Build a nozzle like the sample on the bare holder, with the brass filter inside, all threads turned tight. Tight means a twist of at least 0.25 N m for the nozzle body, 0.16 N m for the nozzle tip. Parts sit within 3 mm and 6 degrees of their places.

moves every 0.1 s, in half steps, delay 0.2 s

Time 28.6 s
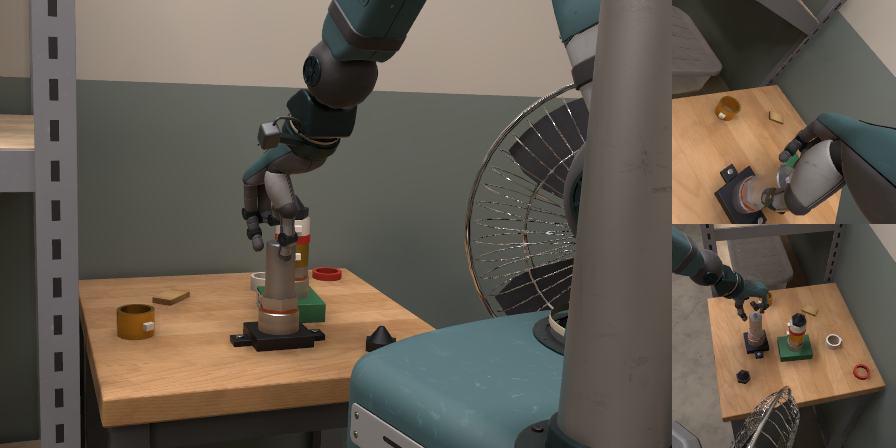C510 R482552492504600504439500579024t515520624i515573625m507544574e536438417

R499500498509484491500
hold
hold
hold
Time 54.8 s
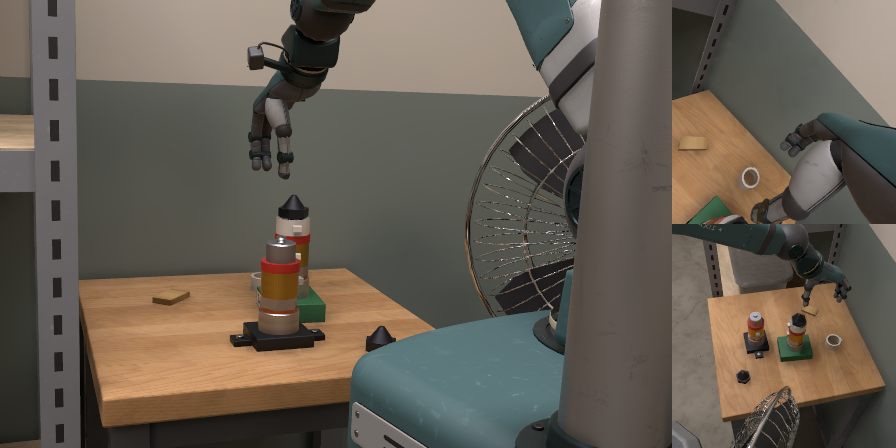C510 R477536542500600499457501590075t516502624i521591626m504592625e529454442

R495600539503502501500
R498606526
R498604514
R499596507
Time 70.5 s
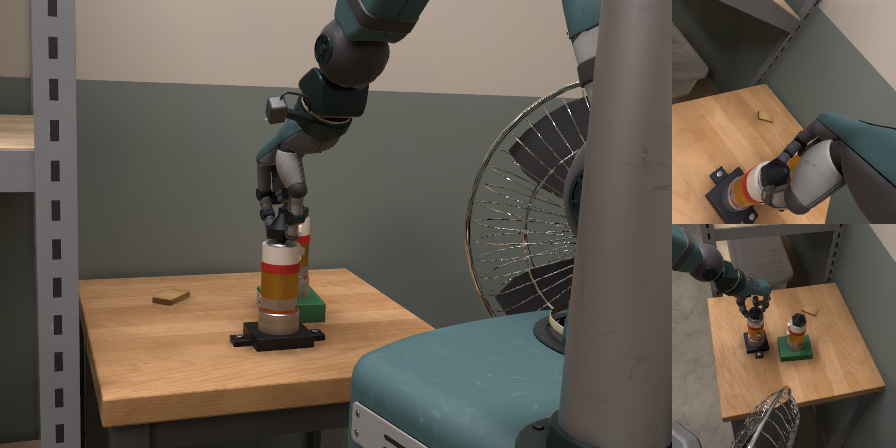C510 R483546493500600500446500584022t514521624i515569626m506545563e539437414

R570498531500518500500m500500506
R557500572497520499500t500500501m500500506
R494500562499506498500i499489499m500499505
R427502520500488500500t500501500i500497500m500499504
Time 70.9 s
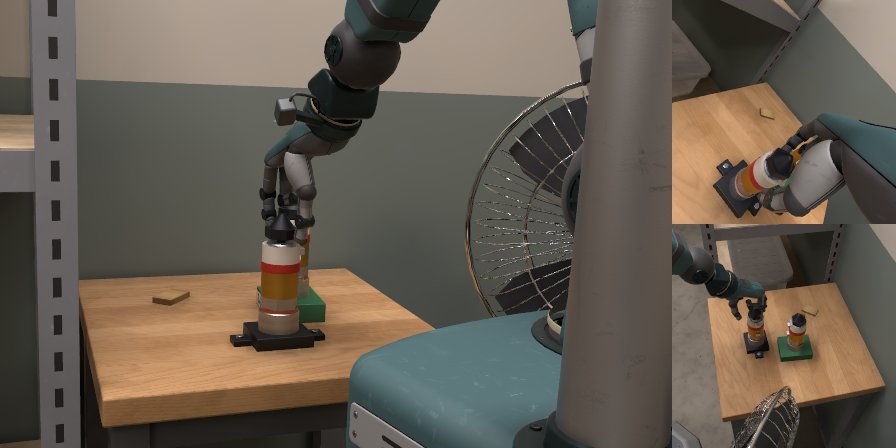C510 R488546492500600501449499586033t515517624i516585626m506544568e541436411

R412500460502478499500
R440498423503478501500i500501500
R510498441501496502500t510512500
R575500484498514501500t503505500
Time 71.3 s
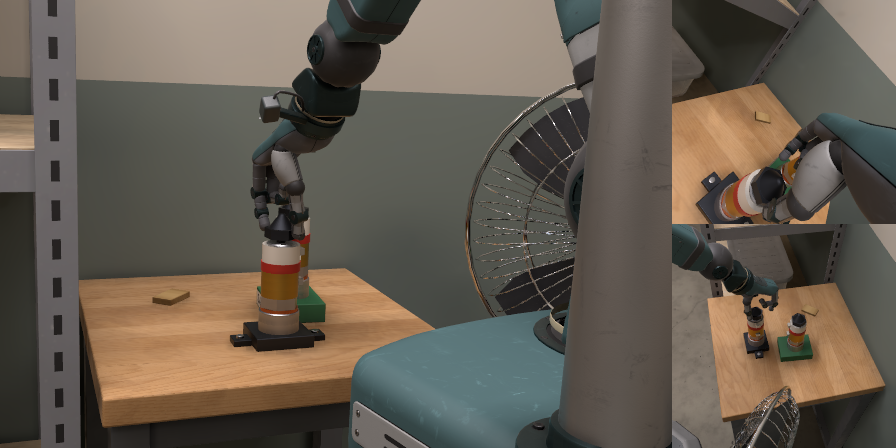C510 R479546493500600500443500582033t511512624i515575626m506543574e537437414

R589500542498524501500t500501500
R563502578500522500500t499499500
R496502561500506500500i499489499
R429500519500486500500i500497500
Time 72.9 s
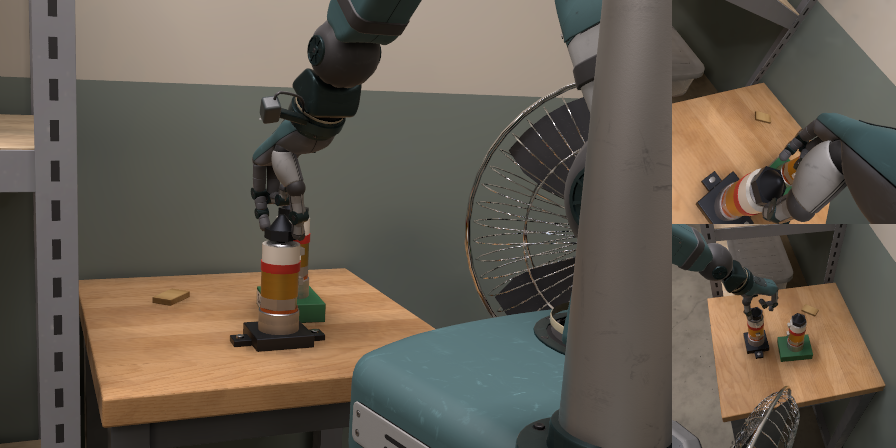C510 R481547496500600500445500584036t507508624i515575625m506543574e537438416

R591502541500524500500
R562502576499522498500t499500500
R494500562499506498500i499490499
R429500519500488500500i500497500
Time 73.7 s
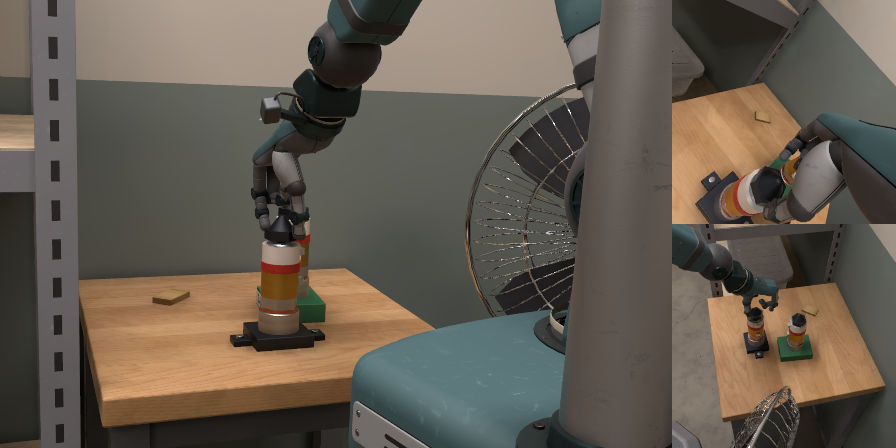C510 R481547496500600500445501584036t507509624i515575625m506543574e537438416

R591500541500522500500
R562502576497522499500t499499500
R493500560497506499500t499499500i499490500
R429500519500488500500i500497500
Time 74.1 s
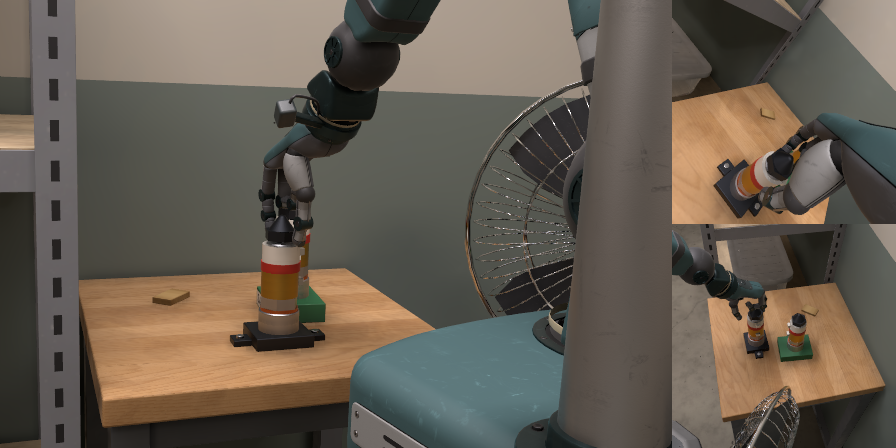C510 R488547492500600501448499586030t516519624i516584625m506543574e541436412

R414500459502478499500i500499500
R440498423503478501500
R508500442501494502500t510511500
R571502481500512500500t503505500
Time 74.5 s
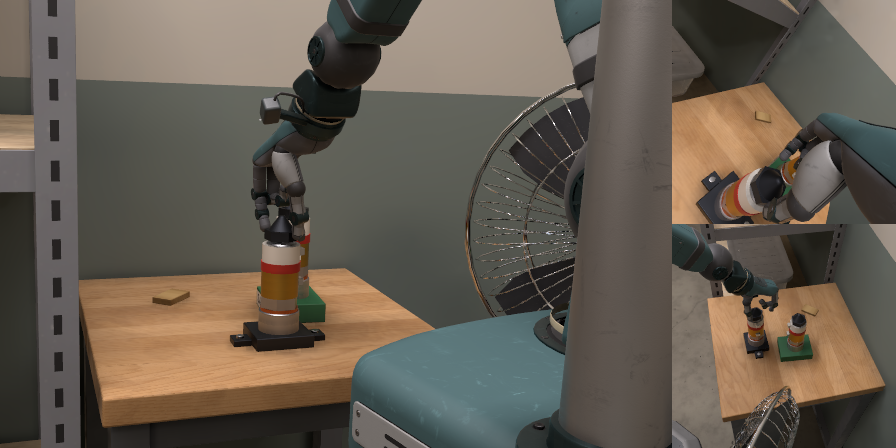C510 R481547496500600499445501584036t507508624i515575625m506543574e537438417

R568500528498518501500t501501500
R532502553498514501500t499500500
R513502543t499499500i499489499
R506500520i500495500
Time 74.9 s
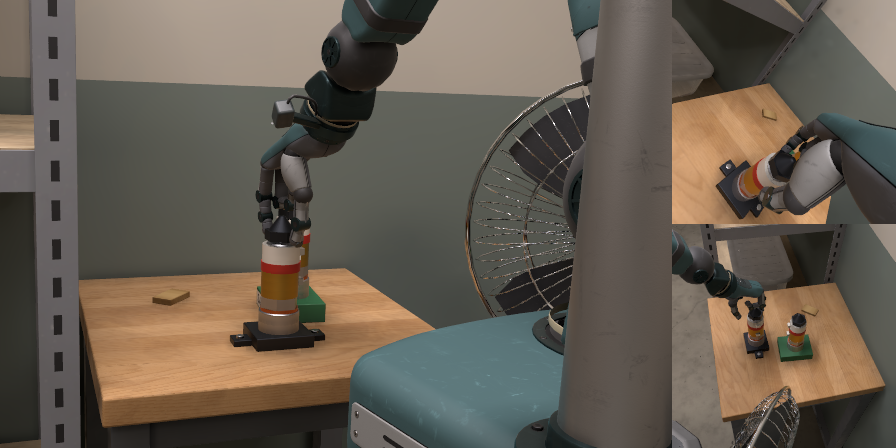C510 R486547490500600500447500585031t516519624i516585626m506543574e540436412

Ri500499500
R503500501500500500500i500501500
hold
hold
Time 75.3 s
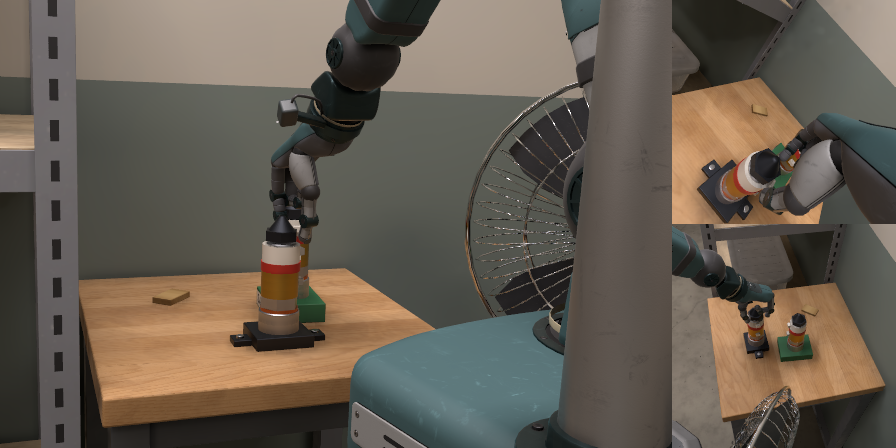C510 R488547496500600500450500587026t515518624i515575625m506543574e540437415

R472498512500496500500
R445500515500490500500
R435502475500484500500
R447500433501482502500t506510500
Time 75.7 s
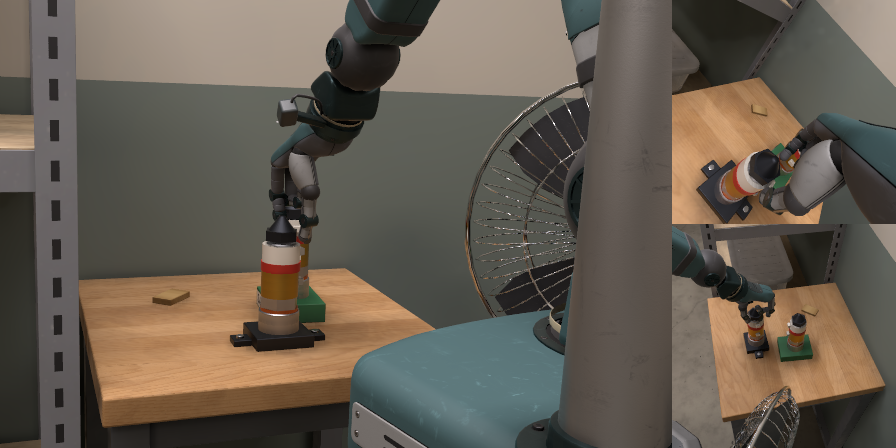C510 R486547497500600500449500586028t515517624i515575625m506543574e539438416

R511500443501496502500t508514500
R578500485500514500500t503505500
R589500542500522500500t500501500
R562502576499522498500t499499500
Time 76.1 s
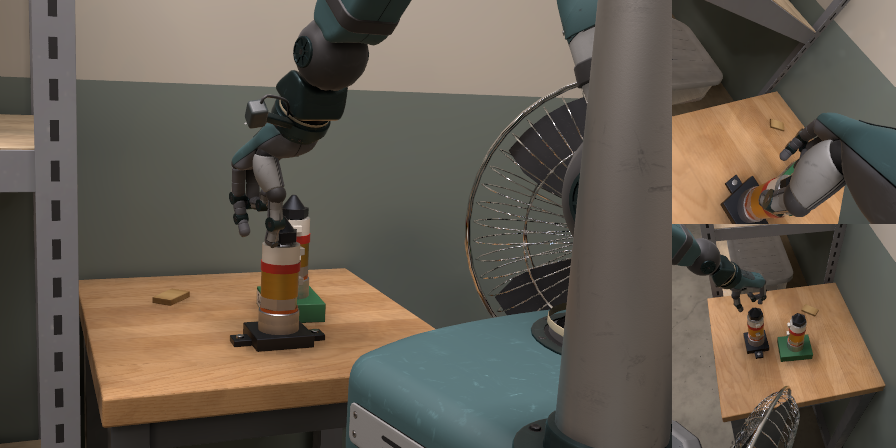C510 R479547488500600500442500582027t515518624i515576625m506543574e538437413

R496500561500506500500i499490500
R429500519500488500500i499497500
R412500460500478500500i500499500
R438500424500478500500i500501500
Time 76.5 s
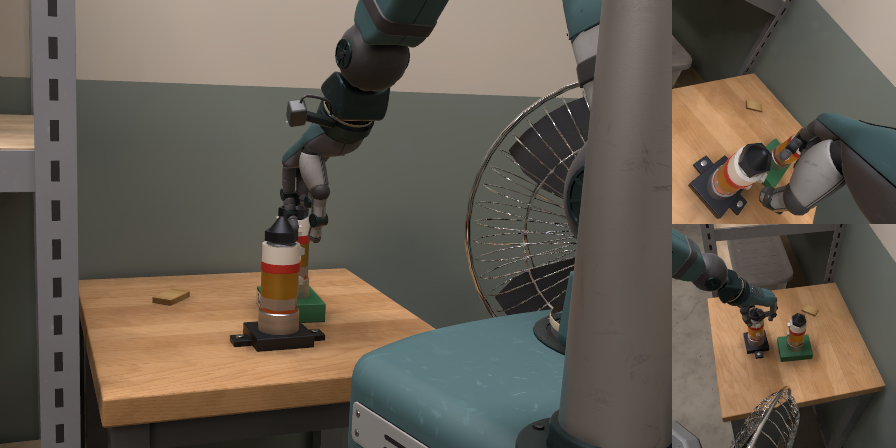C510 R489547499500600500452500588026t516518624i515576625m506543574e539438416

R508500442501496502500t510511501
R577500483500514500500t503505500
R591498541500524500500t500501500
R562502576499522498500
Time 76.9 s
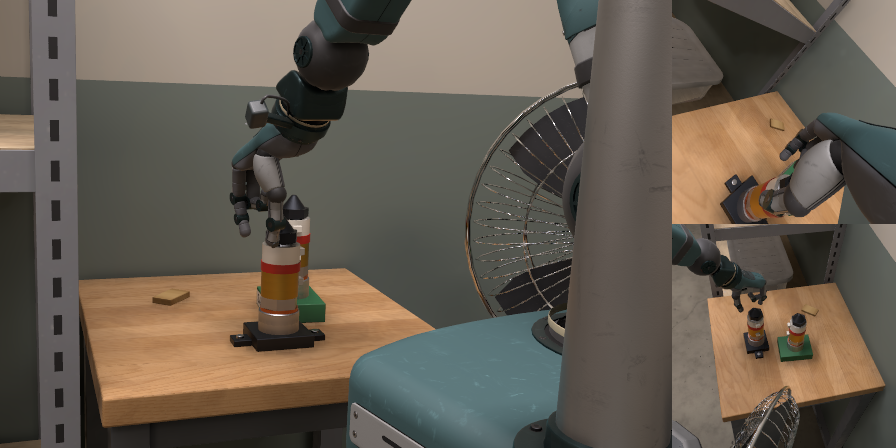C510 R479547489500600500442500582028t515517624i515576625m506543574e538437413

R493502560500506500500i499489499
R429500519500488500500i500497500
R412500460502478499500
R438498424500478500500i500501500
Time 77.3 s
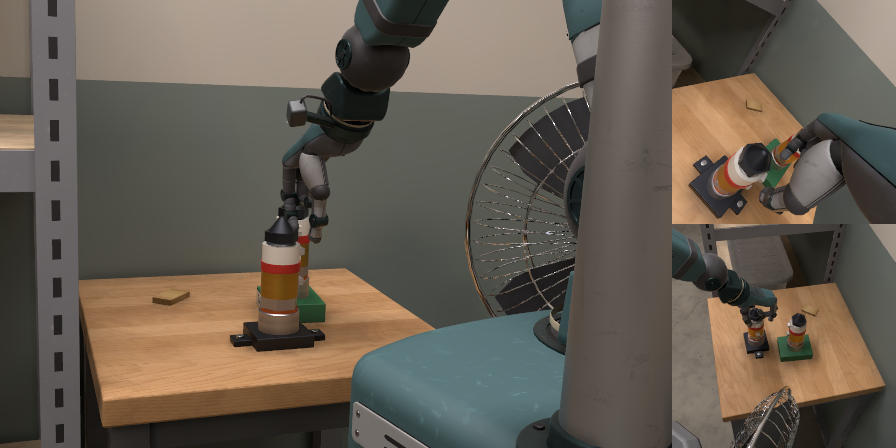C510 R487547499500600500451500587027t515518624i515575625m506543574e537438417

R508498442501496502500t510511500
R575502484500514500500t503505500
R591500541500522500500t500501500
R562502576499522498500
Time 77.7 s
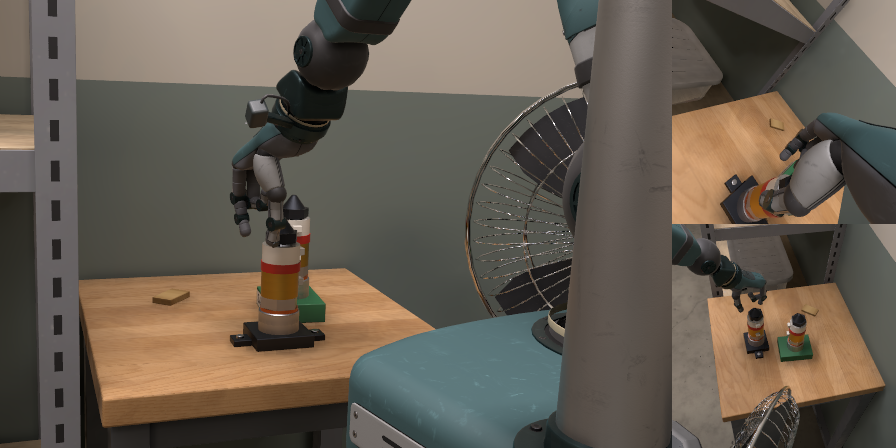C510 R479547489500600500442500582028t515517624i515576625m506543574e538437413

R493502560500506500500i499490500
R429500519500488500500i500497500
R412500460500478500500i500499500
R437498422500478500500i500501500
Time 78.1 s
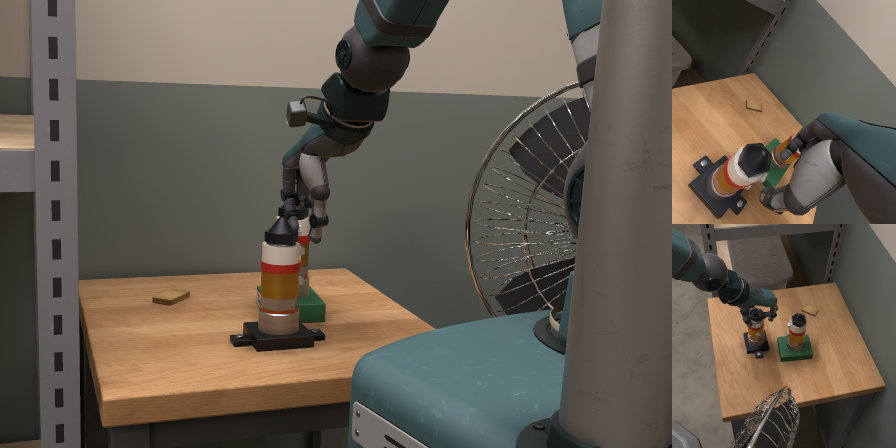C510 R489547499499600500452500588027t515518624i515576625m506543574e539438416

R507498440501494502500t511511500
R577502483500514500500t504505500
R591500541500524500500t500501500
R563502578499522498500
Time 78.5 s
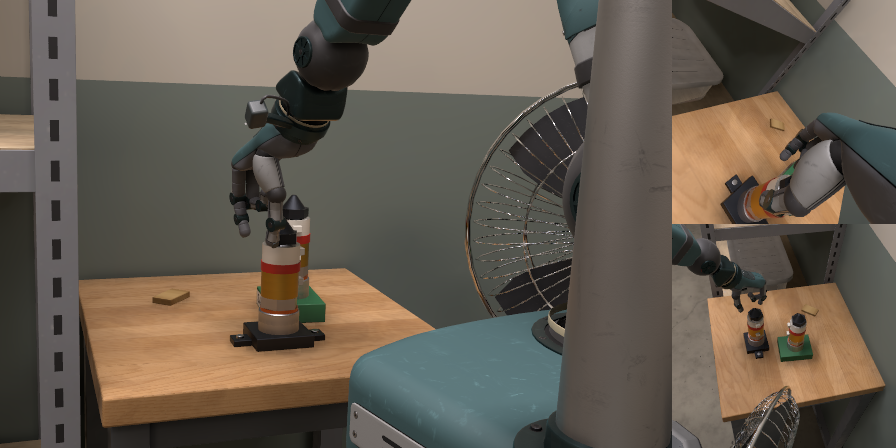C510 R479547488500600500442500581028t515517624i515576625m506543574e538437413

R494502562500506500500i500489499
R429500519500488500500i501497500
R411500458500478500500i500499500
R437498422500478500500t506503500i500501500
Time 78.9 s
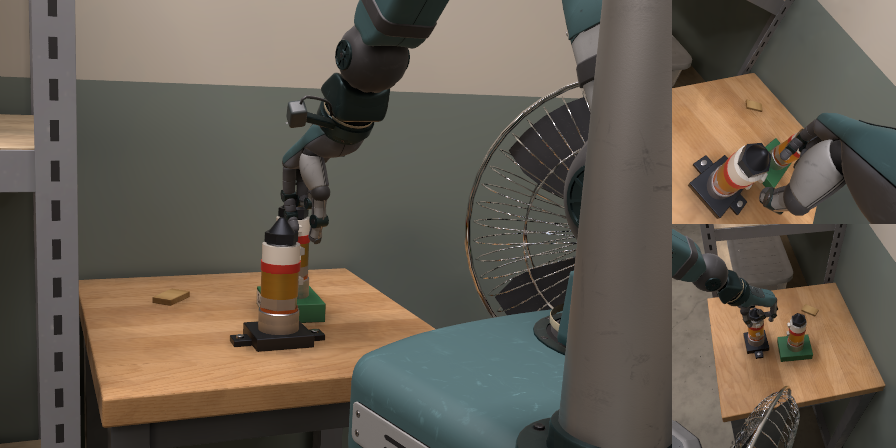C510 R487547499500600500451500587027t515518624i515575625m506543574e537438418

R508498442501494502500t511511501
R577502483500514500500t504505500
R591500541500524500500t501501500
R562502576499522498500t499500500
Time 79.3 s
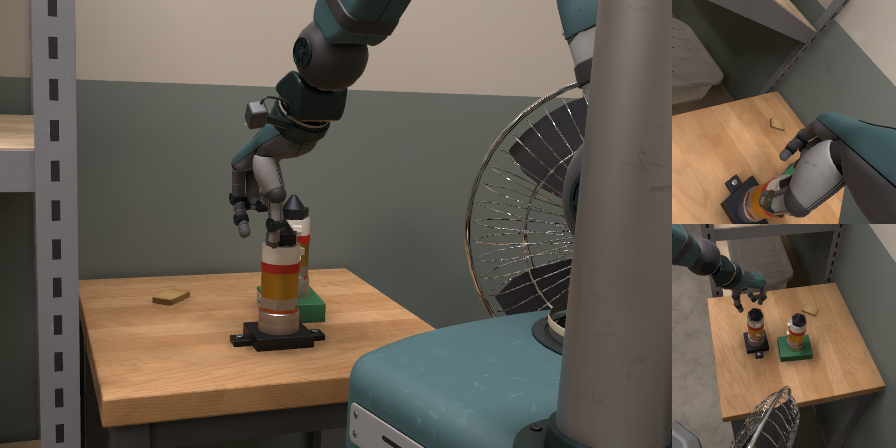C510 R479547489501600500442500581028t515517624i515575625m506543574e538437413

R498502562499506498500i499487500
R431500518500488500500i499497500
R411500458502478499500
R435500423501480502500
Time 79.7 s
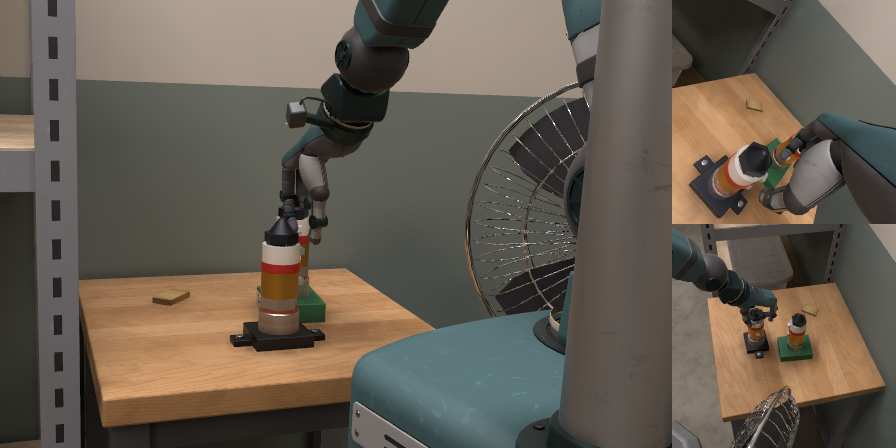C510 R489547499500600500452500588027t515518624i515576625m506543574e539438416

R508498442501496502500t511512500i500501500
R572502483500512500500t503504500
R568500528500516500500
R534502552497514499500
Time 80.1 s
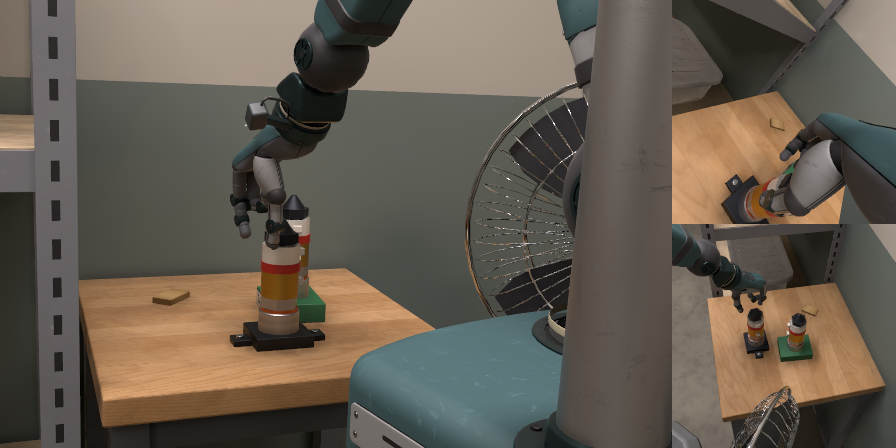C510 R479547488500600500442500582027t515517624i515575625m506543574e538437413

R514502545i498489499
Ri500494500
Ri500499500
hold
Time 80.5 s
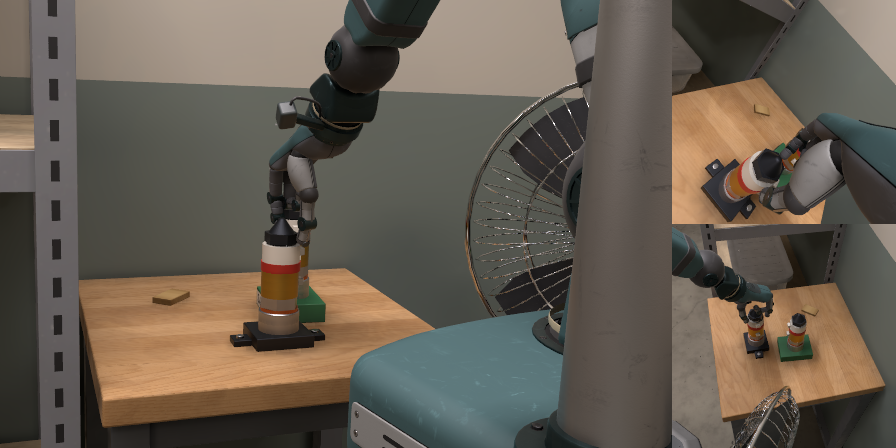C510 R488548496500600499450501587027t516518624i515577625m506543574e539437415

hold
hold
R486500489504488495500
R473500483507476492500
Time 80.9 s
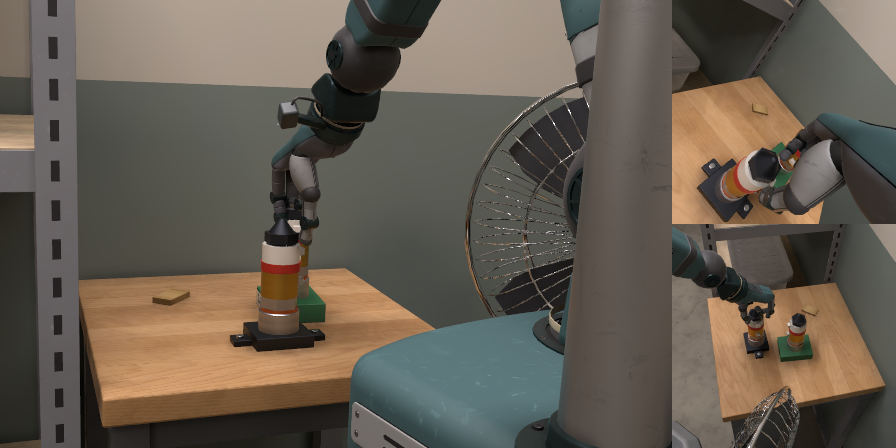C510 R488547496500600500450500587027t516518624i515575625m506543574e539437415

R477500485508474489500
R489500492508480489500
R496500497504488495500
R499500498502496499500
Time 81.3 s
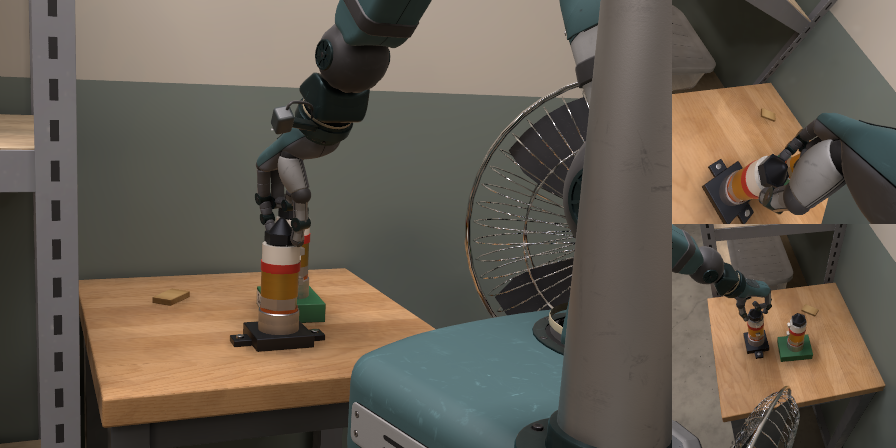C510 R485547494506600505438500578027t516518624i515575625m506543574e538437414

hold
R500500500
Rt499505500i500495500
hold
Rt500505500
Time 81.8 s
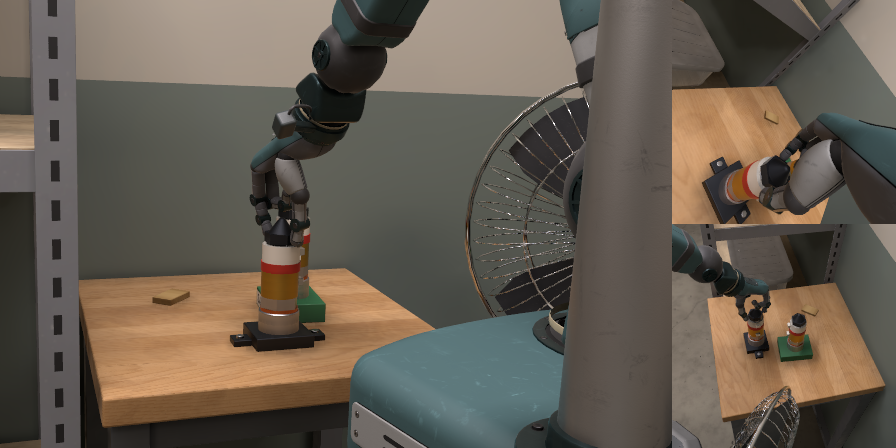C510 R484547494507600507435500576027t516518624i515575625m506543574e538437414

Rt500501500i500495500
R501502502t501510498i501490498m500500499
R501502502496508505500t502522494i503479494m500500497
R501502502491518509500t503531489i504471489m500500497
R504500503490522512500i504472490m500500497
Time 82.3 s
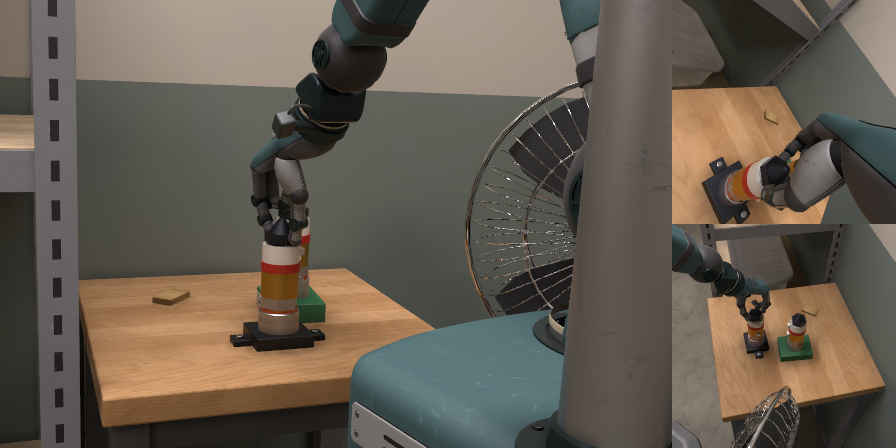C510 R484548494507600507435500576020t515522625i515571625m506543573e538437414

R504500503491524514500t506531489i505471489m500500497
R505500504492524515500i505471490m500500497
R504500503492524515500i502471489m500500497
R501500502491524514500
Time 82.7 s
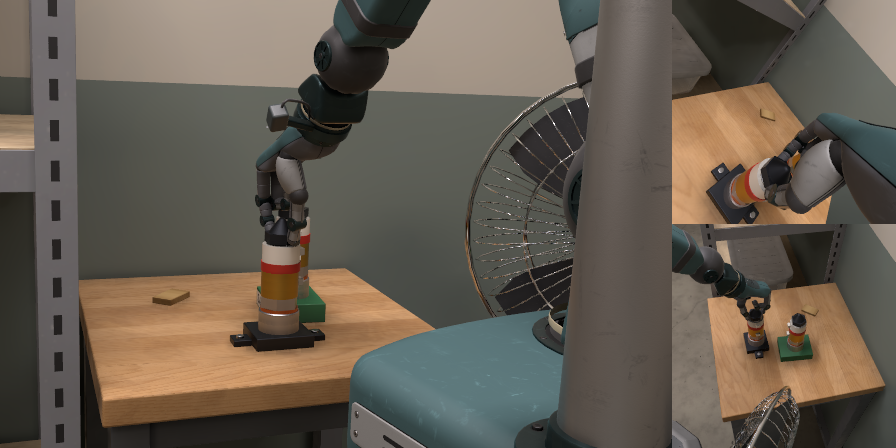C510 R484548494500600500447500585017t512524624i518569625m506543569e538437415

R504500503494522514500t510530490m500500497
R504500503494522514500
R504500503495522516500t513530490i499471489m500501497
R504502503495522516500t514530490
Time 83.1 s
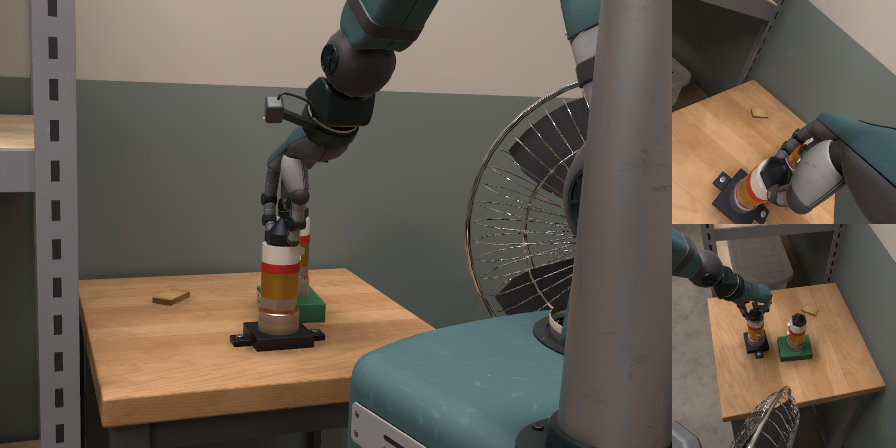C510 R485548494489599496462500592017t509525623i521569625m506543566e539437415

R505502502495522516500t516531490
R506502503497522515500
R508502503498522517500t515529490i502472490m500501499
R507502501498520517500t515528491i502474491
